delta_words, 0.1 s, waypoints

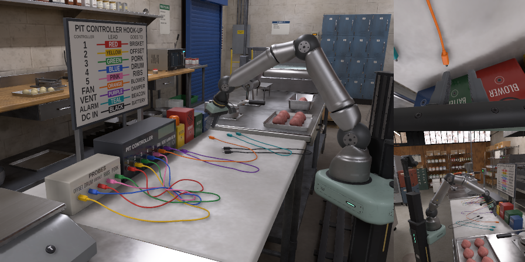R 69 403 1594, -29 91 31, -73 0 -69, 27. Camera 478, 0 26 97, 100 -1 0

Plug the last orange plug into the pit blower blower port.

R right 15 down 10 away 24 cw 2
